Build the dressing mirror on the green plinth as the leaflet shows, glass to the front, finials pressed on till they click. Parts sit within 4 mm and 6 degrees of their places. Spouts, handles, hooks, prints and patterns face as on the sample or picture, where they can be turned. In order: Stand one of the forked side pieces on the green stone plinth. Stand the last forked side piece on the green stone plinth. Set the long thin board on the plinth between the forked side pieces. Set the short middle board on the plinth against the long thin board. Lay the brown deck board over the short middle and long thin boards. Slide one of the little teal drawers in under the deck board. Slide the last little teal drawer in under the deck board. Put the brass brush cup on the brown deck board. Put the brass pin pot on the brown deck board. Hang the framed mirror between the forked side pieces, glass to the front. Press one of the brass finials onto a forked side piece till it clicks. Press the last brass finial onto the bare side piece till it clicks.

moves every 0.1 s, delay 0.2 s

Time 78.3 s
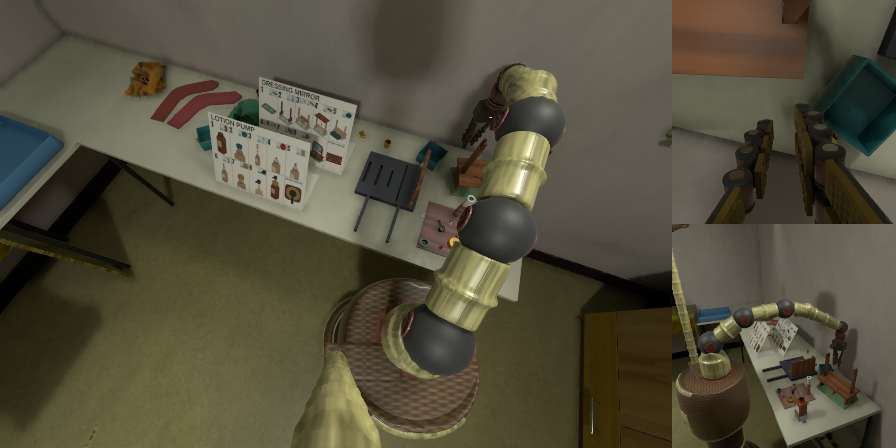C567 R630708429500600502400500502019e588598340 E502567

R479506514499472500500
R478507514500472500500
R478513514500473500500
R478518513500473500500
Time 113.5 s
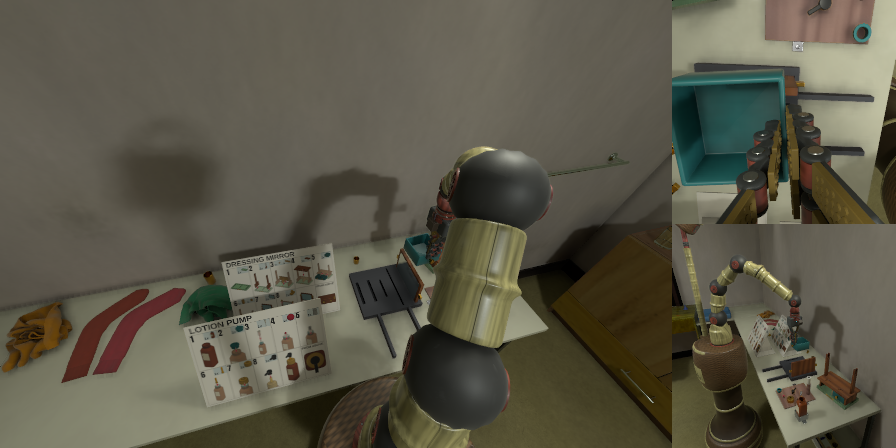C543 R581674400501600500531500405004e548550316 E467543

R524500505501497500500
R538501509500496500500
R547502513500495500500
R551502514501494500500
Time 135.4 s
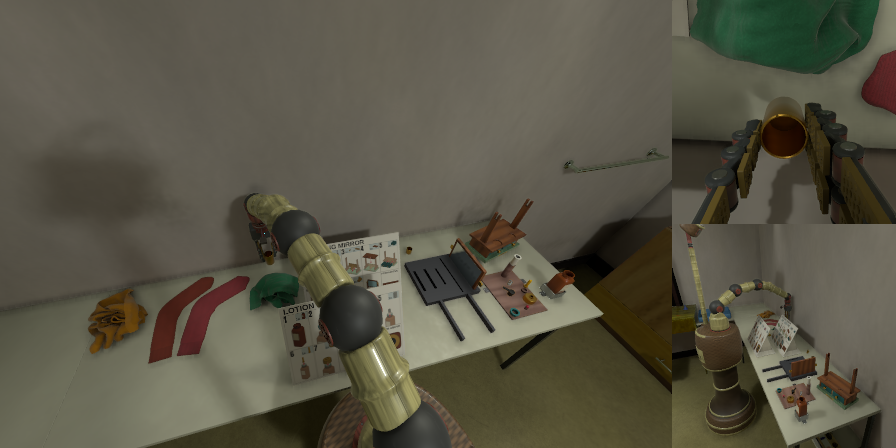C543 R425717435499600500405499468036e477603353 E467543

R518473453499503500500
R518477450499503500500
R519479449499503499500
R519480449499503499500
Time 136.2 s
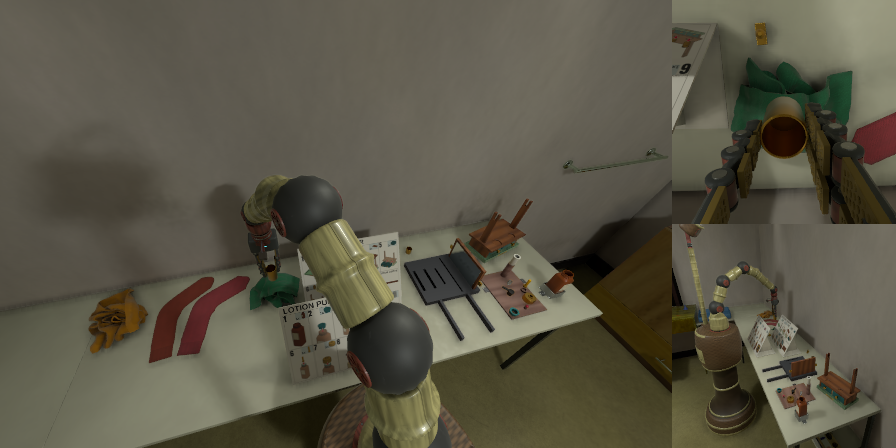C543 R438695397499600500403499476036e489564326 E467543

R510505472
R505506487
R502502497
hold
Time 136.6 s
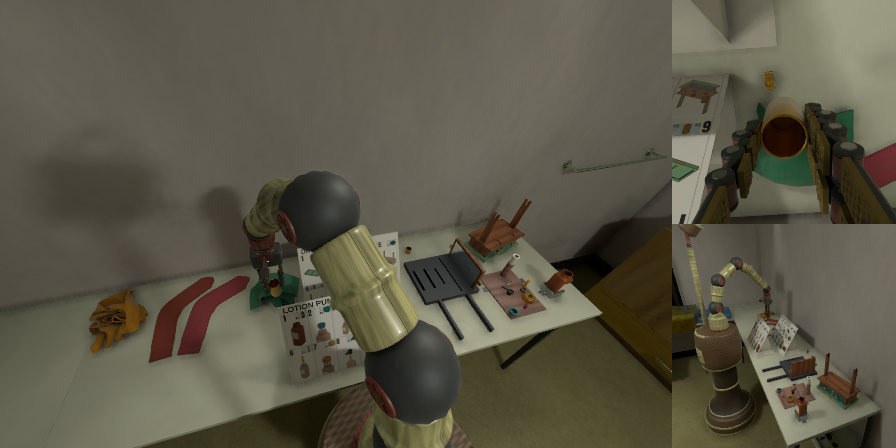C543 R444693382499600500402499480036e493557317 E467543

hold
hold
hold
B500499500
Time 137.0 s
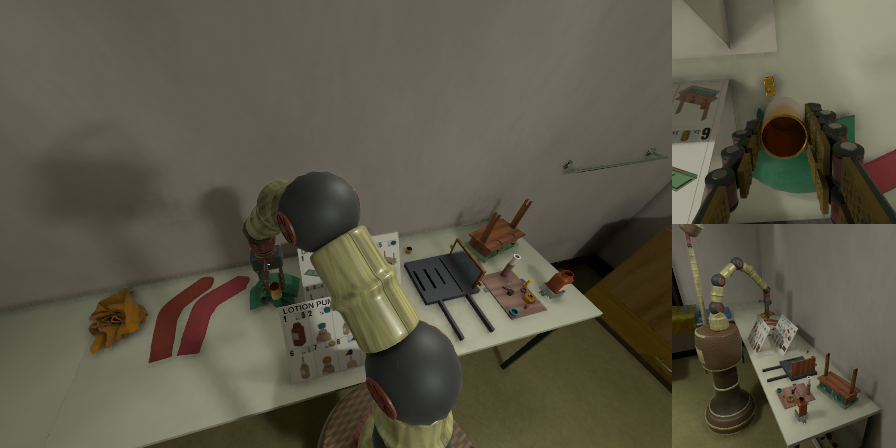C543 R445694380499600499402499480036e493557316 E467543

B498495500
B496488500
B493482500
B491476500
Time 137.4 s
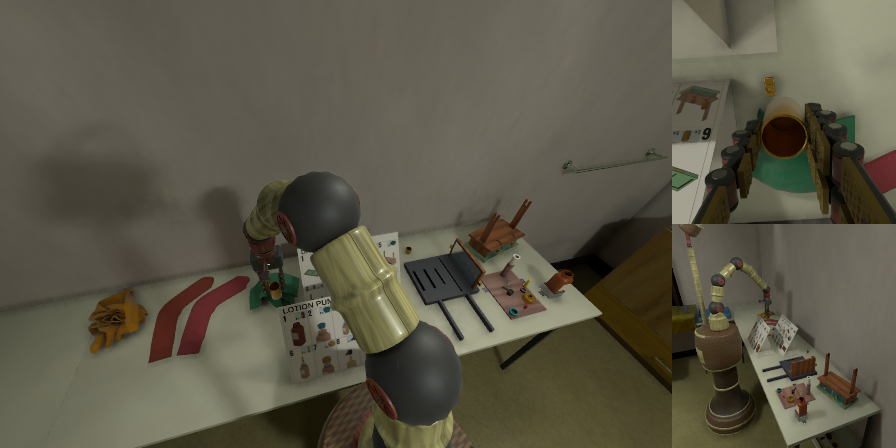C543 R445694380500600499402499480036e494557316 E467543

B490470500
B488464500
B486459500
B484455500
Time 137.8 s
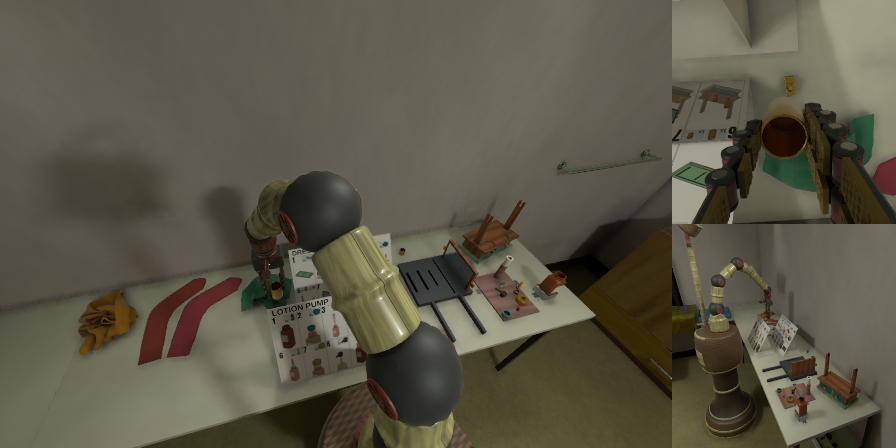C543 R445694380499600499402499480036e494556316 E467543

B482451500
B481447500
B480444500
B479441501
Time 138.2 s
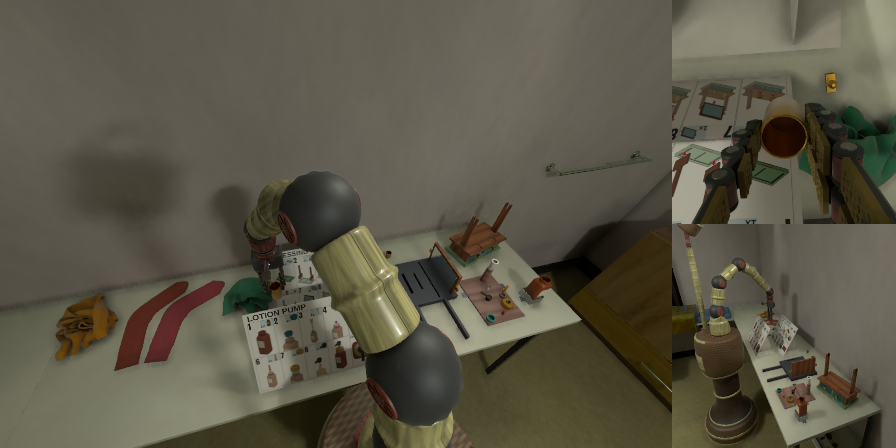C543 R445694380499600499402499480036e494557316 E467543

B478439501
B478438500
B478437500
B478437500
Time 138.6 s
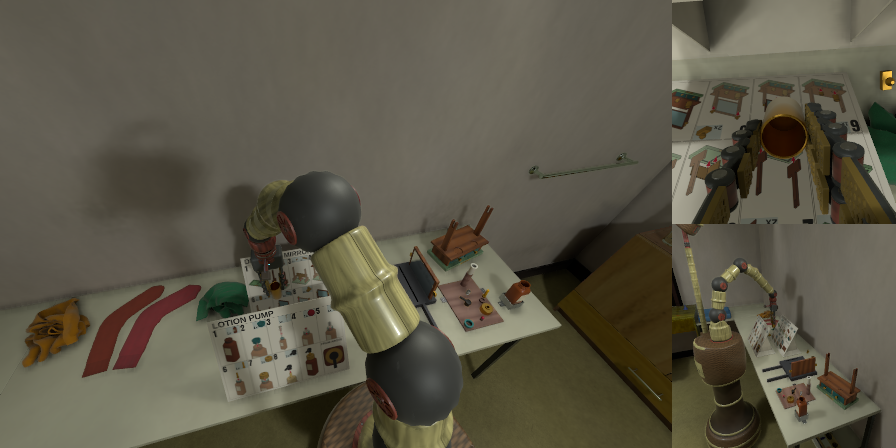C543 R445694380499600499402499480036e494557316 E467543

B478437500
B478439500
B479441500
B480443500
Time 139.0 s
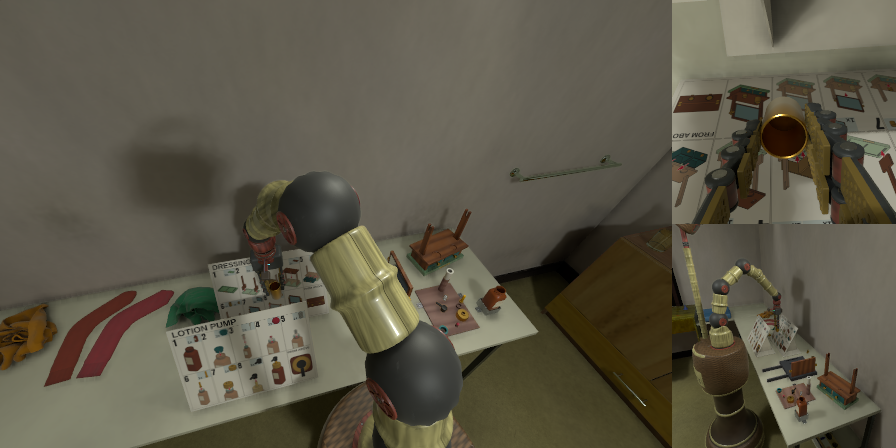C543 R444694380499600499402499480036e496557317 E467543

B481446500
B482450500
B484454500
B486458500
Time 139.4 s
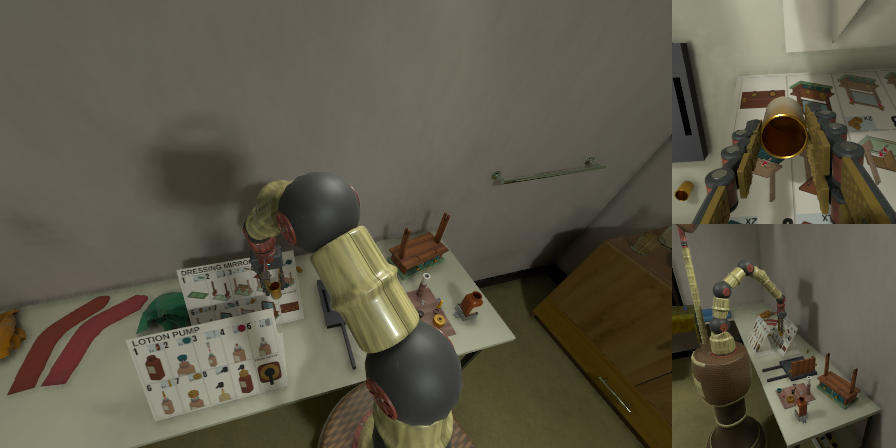C543 R444694380499600499402499480036e493557316 E467543

B487464500
B489469500
B491475500
B493481501
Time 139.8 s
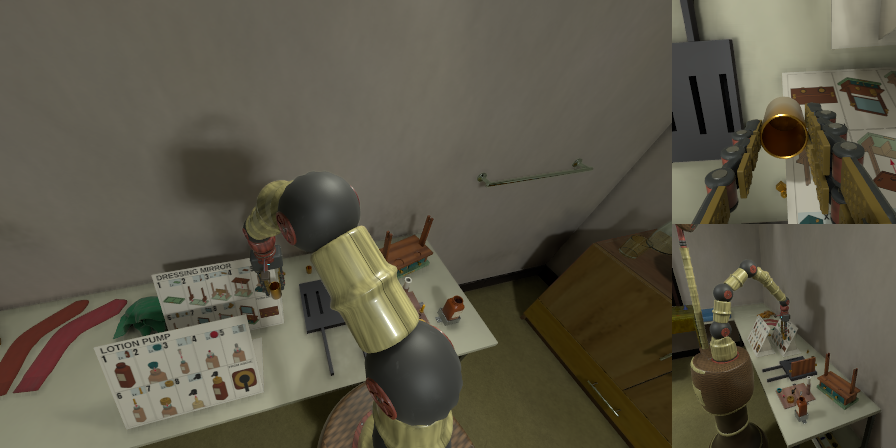C543 R444694380499600499402499480036e492557316 E467543

B495487501
B498493500
hold
hold
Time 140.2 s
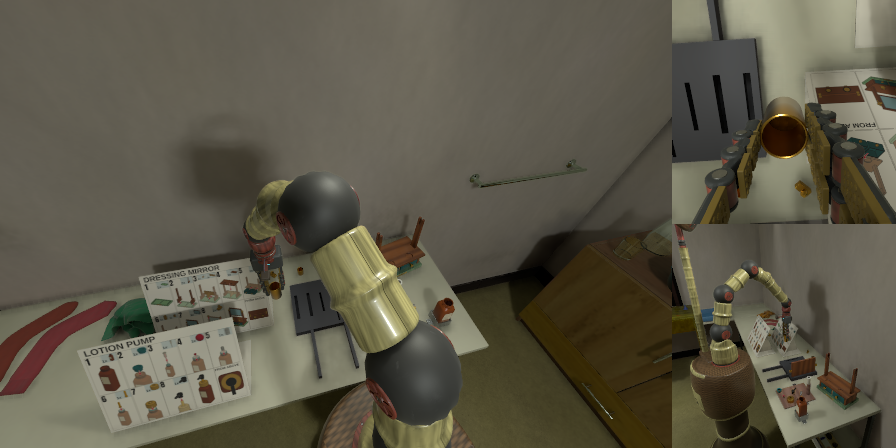C543 R444694380499600499402499480036e493557316 E467543

hold
hold
hold
hold
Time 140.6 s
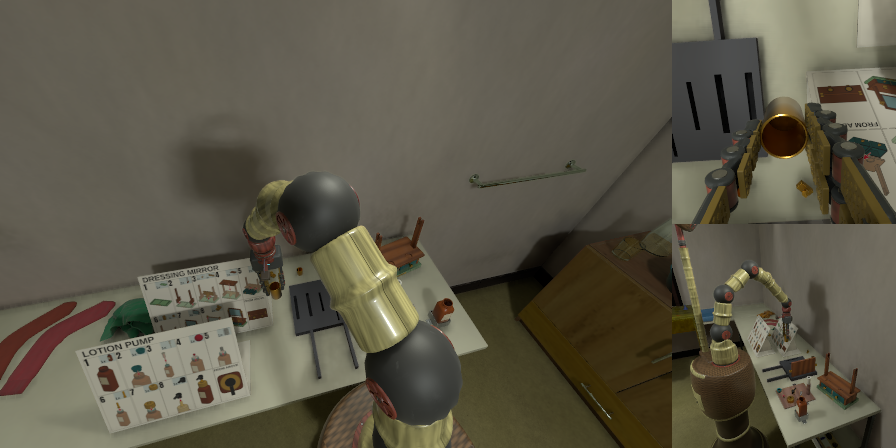C543 R445694380500600499402499480036e493557316 E467543

hold
hold
R513497504500503500500
R527494508500507500500
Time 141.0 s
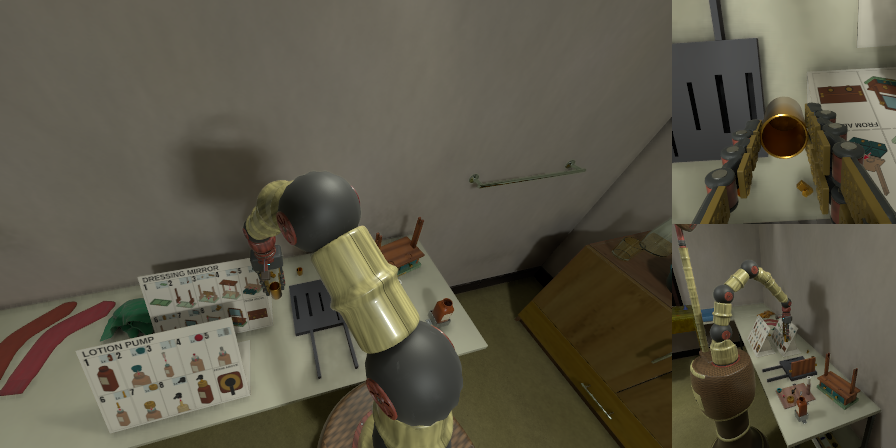C543 R444694380499600499402499480036e493557316 E467543

R542492513500511501500
R551491515500513500500
R554491517500513499500
R553492517500514499500
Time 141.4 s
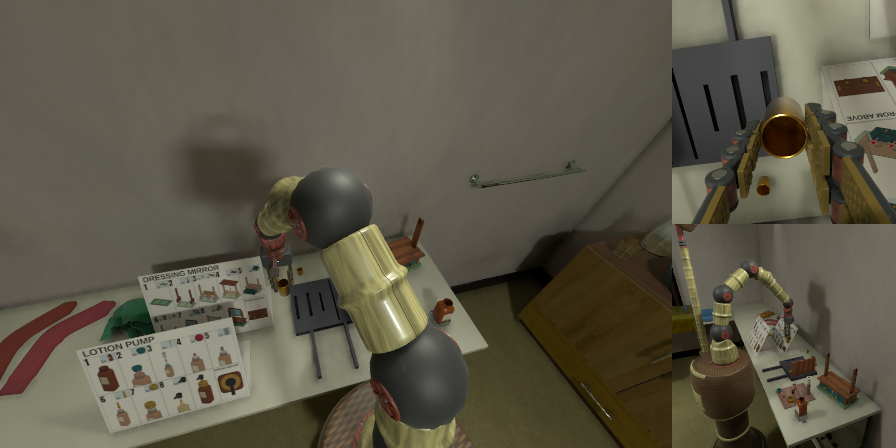C543 R454693383499600499401499489036e499555316 E467543

R553492517500514499500
R553491517500514499500
R553491517500514499500
R554491517500514499500
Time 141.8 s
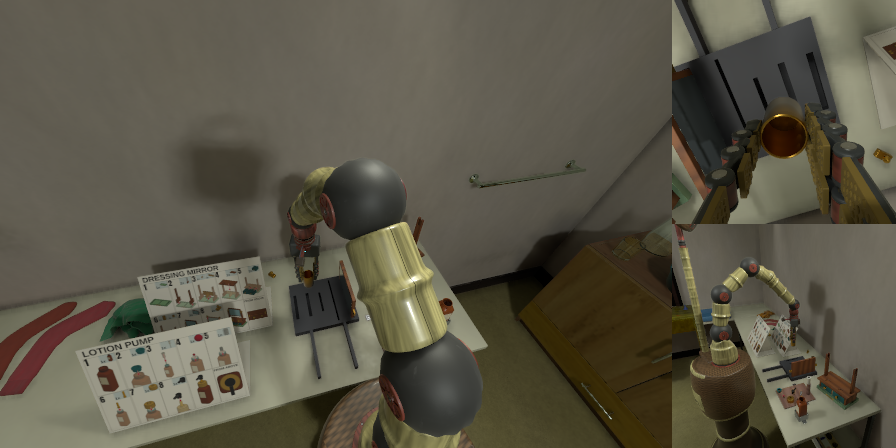C543 R476690390498600499400498509036e508552317 E467543

R554491517500514499500
R553491517500514499500
R553491517500514499500
R553491517500514499500
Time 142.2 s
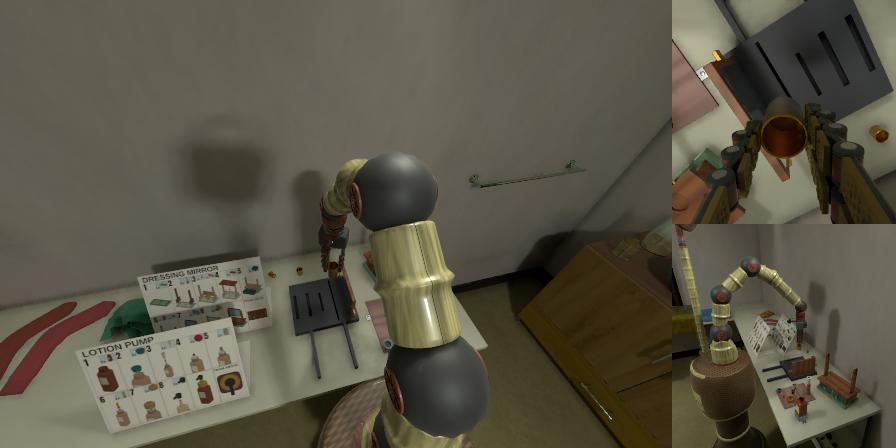C543 R498687397498600499404498529036e518551318 E467543

R553490517501514499500
R552491517501514499500
R552492517500514499500
R552492517500514499500
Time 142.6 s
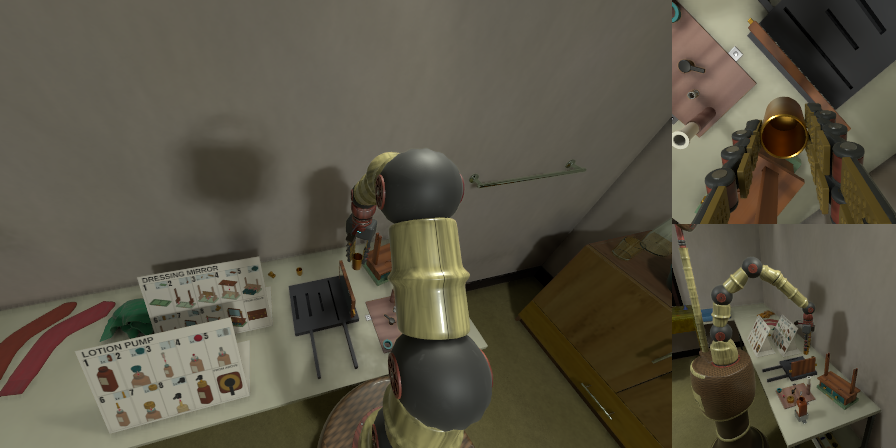C543 R518684404498600499411499546036e526552321 E467543

R552493518500514499500
R551496519500514499500
R547505522500514499500
R541516524500514499500
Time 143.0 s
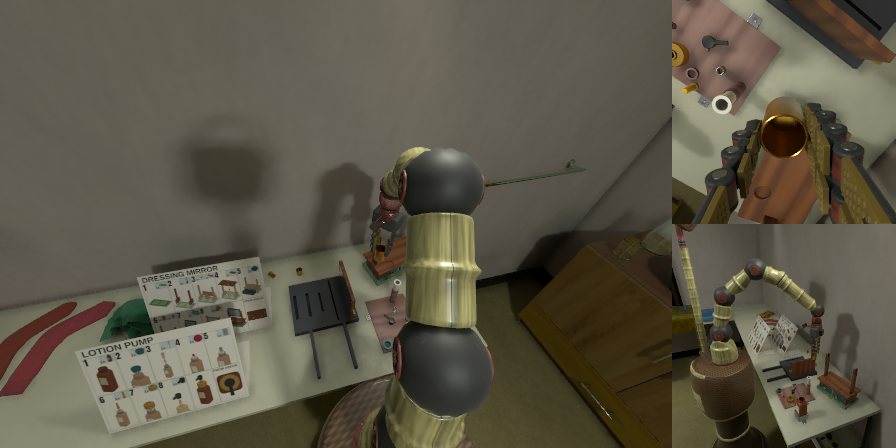C543 R543681412498600499424499565036e535554325 E467543

R527531526501511499500
R512542525501507499500
R498548522501504499500
R489547518
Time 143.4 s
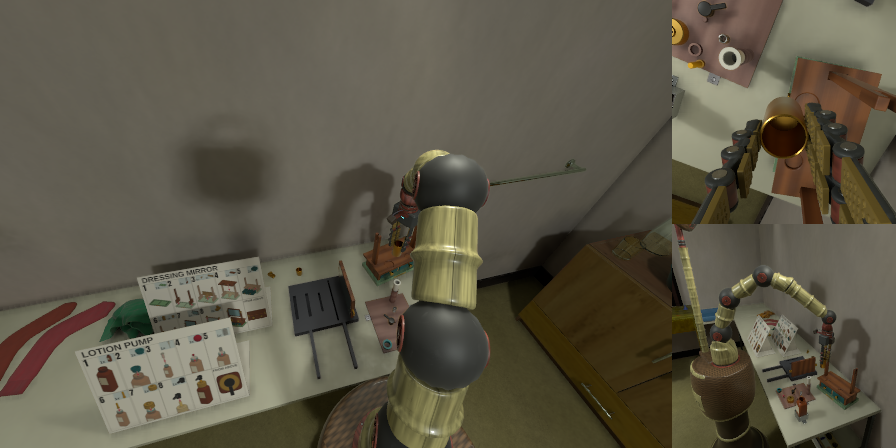C543 R560688422498600499438499578036e543563336 E467543

R488539512
R491529506
R495514502
hold
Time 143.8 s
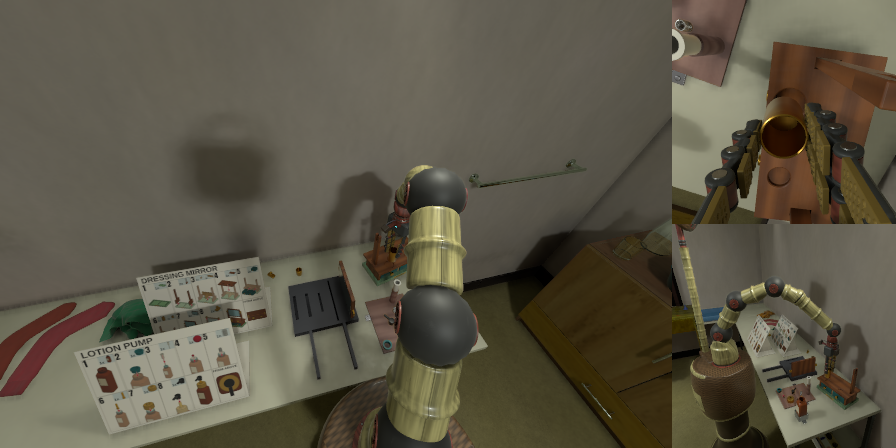C543 R559706430498600499441500581036e544576347 E467543

R499498499
hold
hold
hold
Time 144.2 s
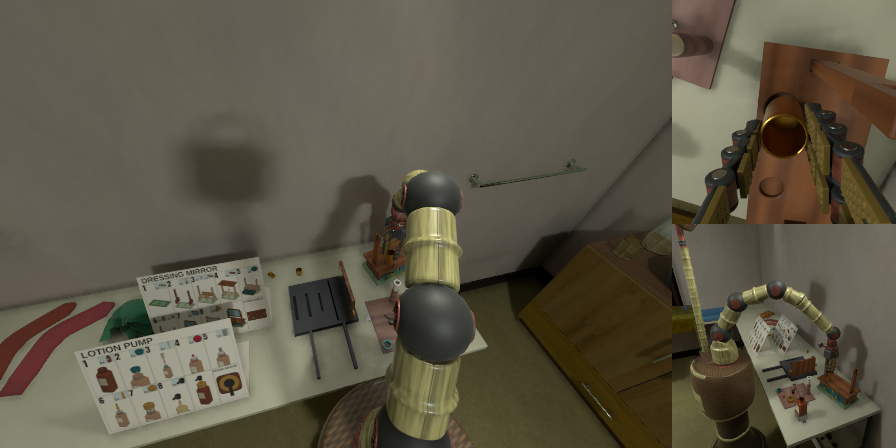C543 R557712431498600500441499580036e543578349 E467543

R499498498
R498497498
hold
hold
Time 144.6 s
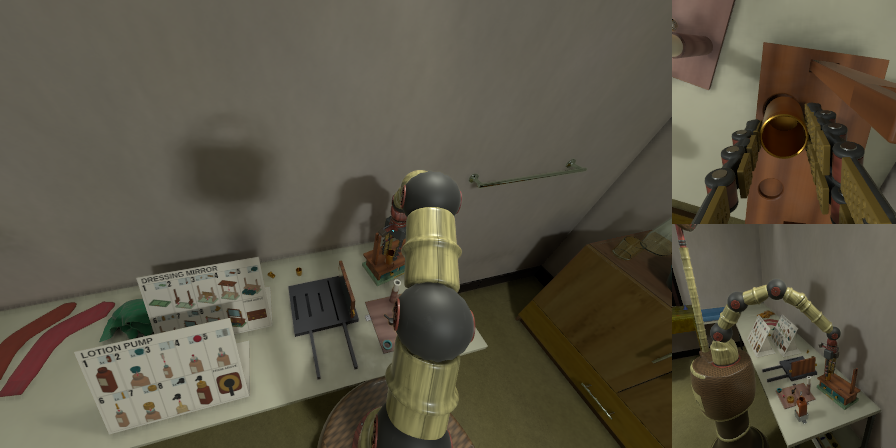C543 R557712431498600500441499580036e543578349 E467543

hold
R502503499
R505507499
R504508499
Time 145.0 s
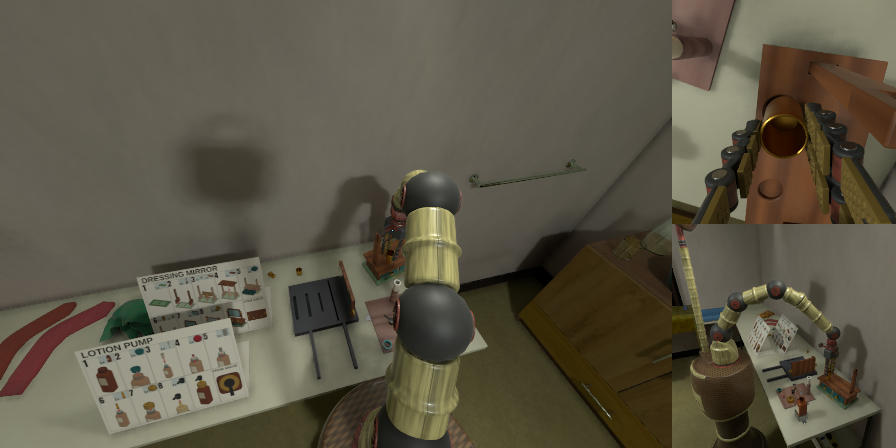C543 R557712431498600500441499580036e543578349 E467543

R501506499
R499506499
R499506498
R500505498
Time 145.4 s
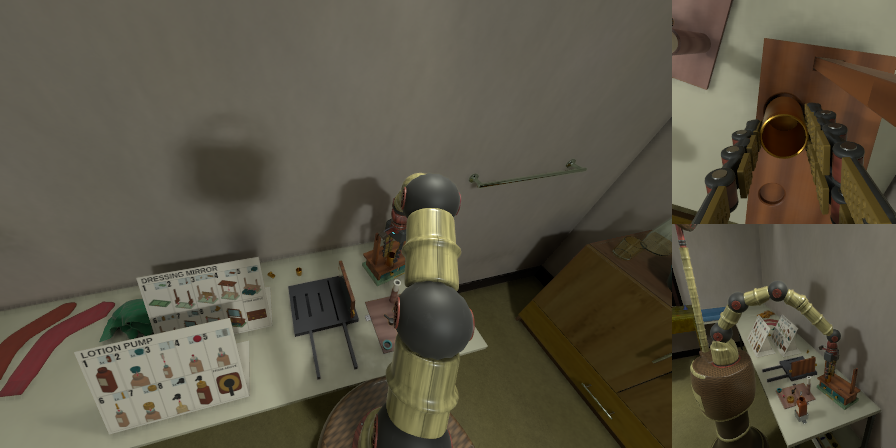C543 R558716431498600500441499580036e544580351 E467543

R500504498
R500502499
hold
hold
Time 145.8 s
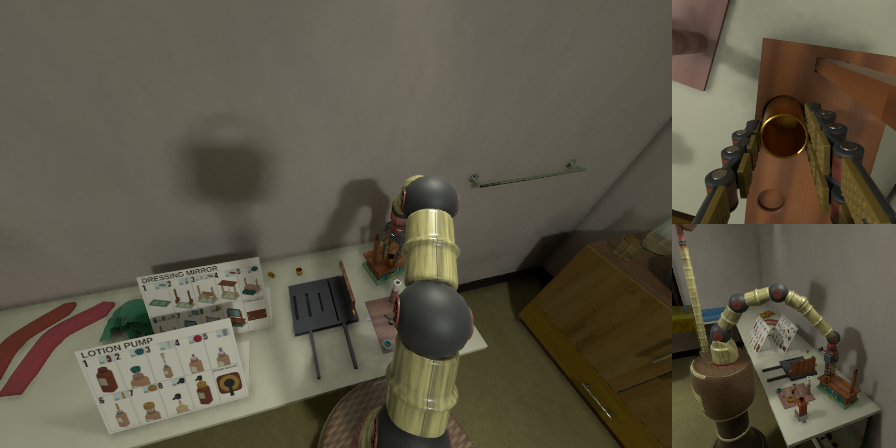C543 R558719432499600500441499580036e544582352 E467543

R500498499
hold
hold
hold
R499498498501500500512
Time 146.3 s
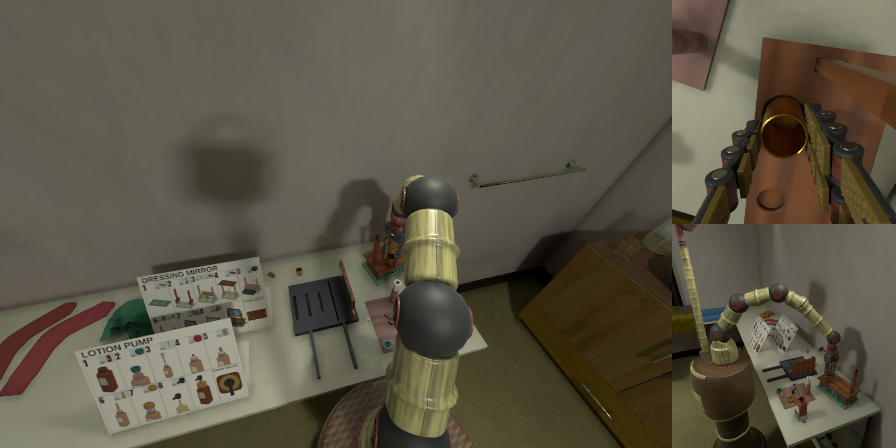C543 R558719432498600500441499580036e544582352 E467543

hold
R500498499500500500500
R500498499
hold
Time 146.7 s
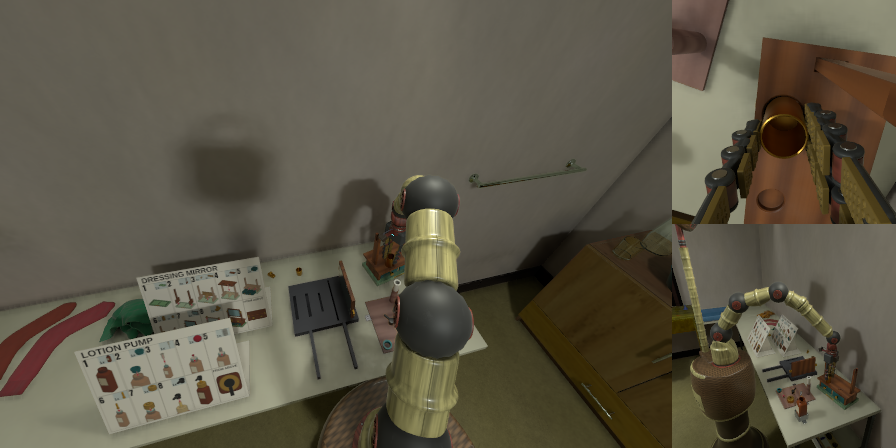C543 R558719432498600500441499580036e544582352 E467543

hold
hold
R499488498
R499476497
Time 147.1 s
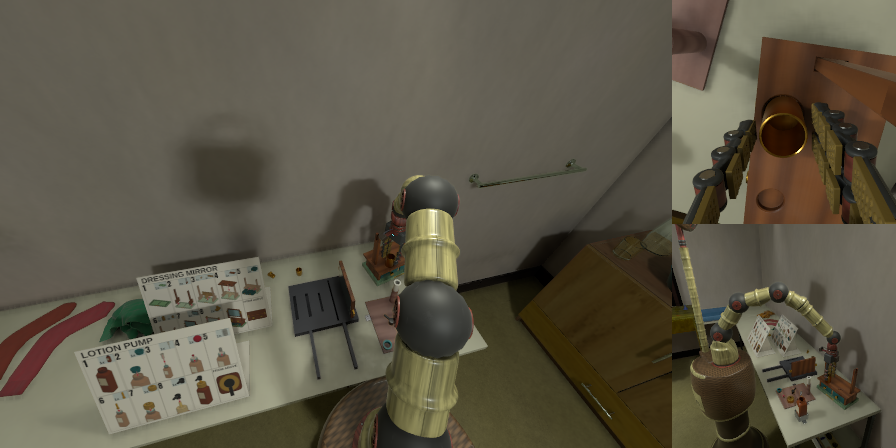C543 R558719432498600500441499580049e544582352 E467543

R500459498
R500447498
R500440499
R499440499
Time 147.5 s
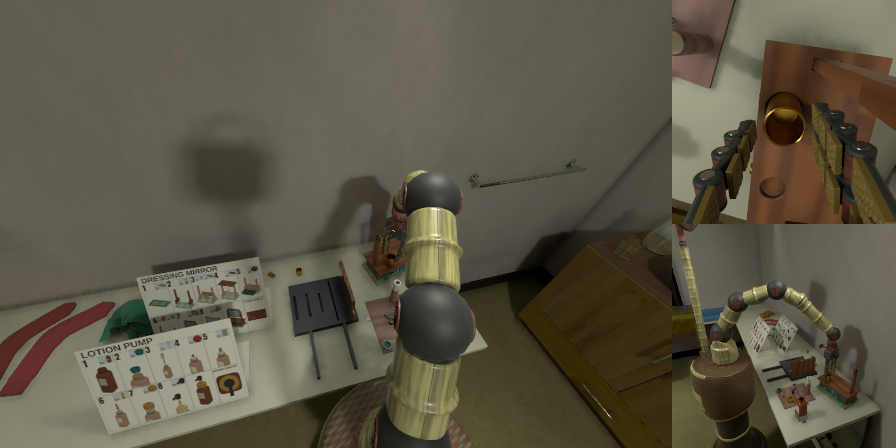C543 R558710431498600500441499580049e544577348 E467543

R496441499
R491442500499499499495
R478453500500496499500
R462467500500494499500
